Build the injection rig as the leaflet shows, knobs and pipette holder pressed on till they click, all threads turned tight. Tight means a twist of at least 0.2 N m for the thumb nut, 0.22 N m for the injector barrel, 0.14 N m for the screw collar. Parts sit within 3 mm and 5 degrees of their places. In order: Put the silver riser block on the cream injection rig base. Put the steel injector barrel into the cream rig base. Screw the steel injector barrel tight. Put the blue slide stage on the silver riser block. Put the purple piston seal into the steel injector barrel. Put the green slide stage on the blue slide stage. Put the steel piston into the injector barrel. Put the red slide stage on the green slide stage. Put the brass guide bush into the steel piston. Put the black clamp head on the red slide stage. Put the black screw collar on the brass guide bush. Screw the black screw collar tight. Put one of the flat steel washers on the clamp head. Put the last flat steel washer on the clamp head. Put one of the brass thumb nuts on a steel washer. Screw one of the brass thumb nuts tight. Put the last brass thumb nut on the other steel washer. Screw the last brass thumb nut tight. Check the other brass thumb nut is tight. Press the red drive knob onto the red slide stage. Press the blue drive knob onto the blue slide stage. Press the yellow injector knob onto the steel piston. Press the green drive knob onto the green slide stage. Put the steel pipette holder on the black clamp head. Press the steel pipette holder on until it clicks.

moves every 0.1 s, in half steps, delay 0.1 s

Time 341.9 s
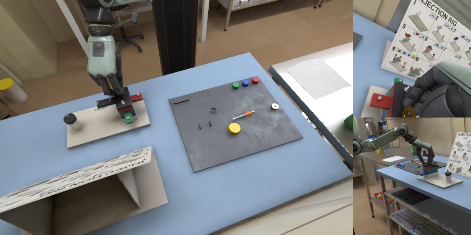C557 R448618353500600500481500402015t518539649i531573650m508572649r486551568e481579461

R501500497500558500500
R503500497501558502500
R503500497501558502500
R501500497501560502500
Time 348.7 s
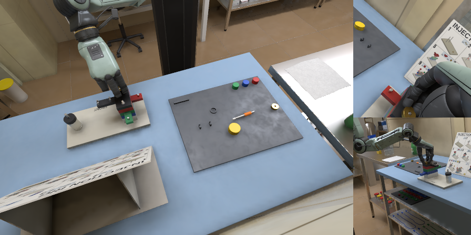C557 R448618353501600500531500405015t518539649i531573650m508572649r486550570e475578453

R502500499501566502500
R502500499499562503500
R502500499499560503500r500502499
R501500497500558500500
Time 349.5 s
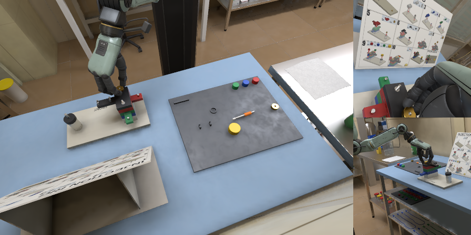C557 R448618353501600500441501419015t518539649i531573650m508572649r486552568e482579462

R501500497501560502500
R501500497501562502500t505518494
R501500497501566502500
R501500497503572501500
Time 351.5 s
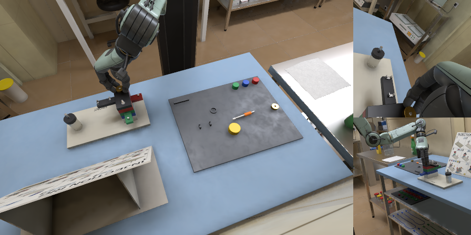C557 R448618352500600501406500533020t518536648i531576650m508576650r486552568e483572431

R500500500498430501500t501495500i500505500m500506500r500498506
R500500504500418500500t501497500r500499506
R500500504500420500500t501499500m500501500r500499506
R499500503497422499500m500499500r500499505
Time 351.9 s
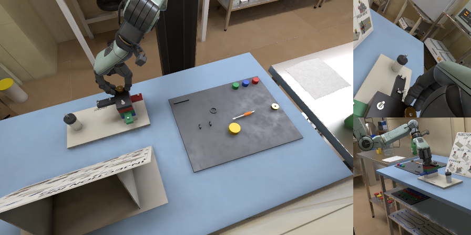C557 R448618353500600501403500477030t519532648i531580650m508581650r486550574e483577447

R498502501497428499500i500499500r500498505
R500502500498434501500
R501500502498436501500
R499500503497438499500
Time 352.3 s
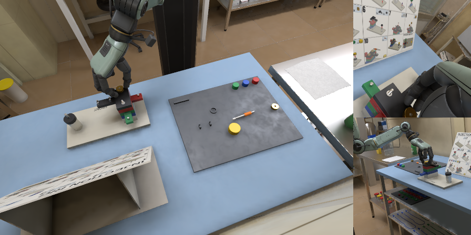C557 R448618352500600501428500431029t519532648i531580650m508580650r486548579e482579459

R499500503497440499500
R498500501498442501500
R498502501500442500500
R498500501499442498500
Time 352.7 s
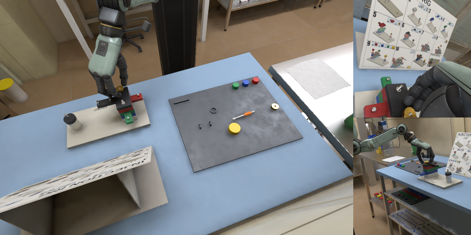C557 R448618353499600500466500406029t519532648i531579650m508580650r486548579e481580462

R498500501499442498500
R500500500500444500500
R500500500500442500500
R497500499499436498500
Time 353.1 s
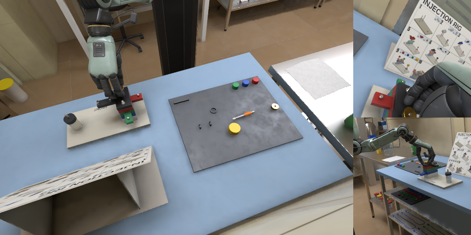C557 R448618353499600500511500401029t519532648i531579650m508580650r486548579e478579458

R497500499501432497500
R500500500502430499500
R500500500502424499500
R497500499502418499500
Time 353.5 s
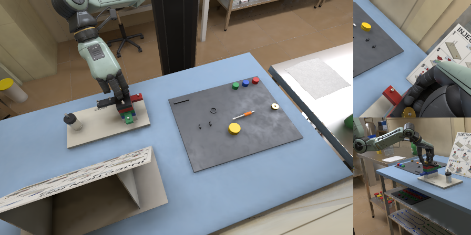C557 R448618353499600499562500421029t519532648i531579650m508580650r486548579e469576446

R497500499502414499500
R500500500502412499500
R502498499502430499500
R502498499504468498500
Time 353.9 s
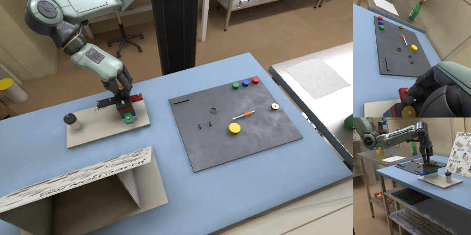C557 R448619352500600499596500472029t519532648i531579650m508580650r486548579e461569430

hold
R501498502502500499500
R498498501500500500500
hold
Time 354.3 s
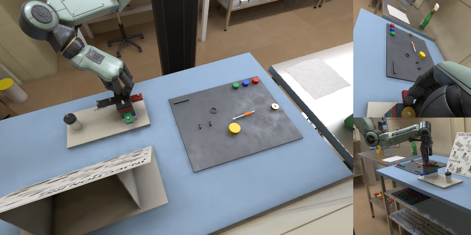C557 R448618353500600500597500475029t519532648i531579650m508580650r486548579e460568429

hold
Rt500503500i500496500m500497500
Rt500504500i500494500m500496500
Rt500504500m500496500
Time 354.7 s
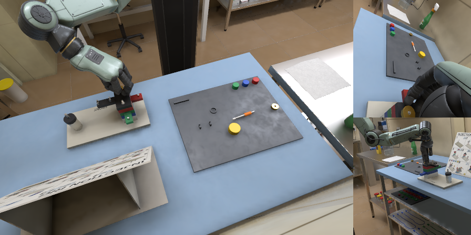C557 R448618352500600500597500475024t519534648i531576650m508578650r486548579e460568429

Rt500504500i499494500m500496500
Rt500503500i499499499m500496500
R500500500t500499500m500495500
Ri500500499m500495500
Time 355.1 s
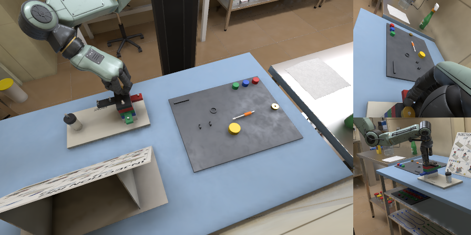C557 R448618352500600500597500475019t519536649i531575650m508573650r486548579e460568429

Rt500503499i500497499m500499499
Rt501511498i499494499m500497498r500500498
Rt501514497i499492499m500496498r500500496
R500500500500522500500t501512497i499493498m500495498
R500500500500560500500i499492498r500500496
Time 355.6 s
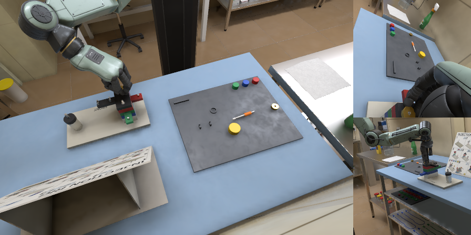C557 R448618352500600500595500468016t519538648i531574650m508572649r486548576e461569431

R501500502500582500500t501512497m500495498r500500497
R503500501500586500500t502514496i498491497m500494497r500500497
R503502501498584501500t503516495i498490497m500493497r500501497
R502502499498578501500t504517495r500501497
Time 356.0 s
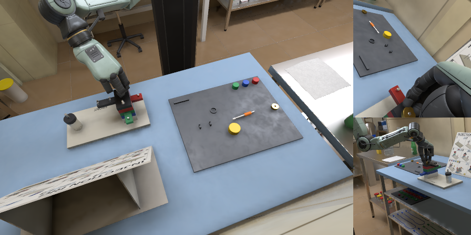C557 R448618353501600500557500418015t518538648i531573650m508572649r486549572e470576447

R502500499500572500500r500501497
R502500499501568502500t505517495r500501497
R502500499499544503500
R502500499498516501500
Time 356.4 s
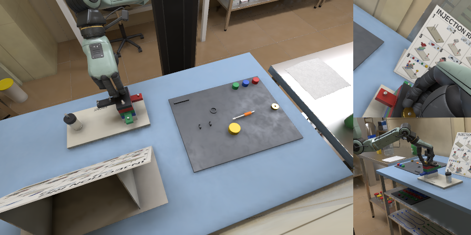C557 R448618353500600500514500401015t517538648i531572650m508572649r486550568e477579456

Rt506517495r500502499
hold
R500500500499502503500t507519494i498491497m499493497
R502500499501522502500t508528490i497486495m499489495
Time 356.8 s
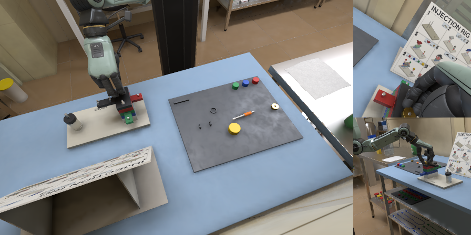C557 R448618353500600500512500401015t518538648i532572650m508572649r486552567e478579457

R502500499500546500500t507529489m499488495
R502500499500556500500t507530489i497484494m499487495
R502500499500560500500t508530489m499488495
R502500499500560500500
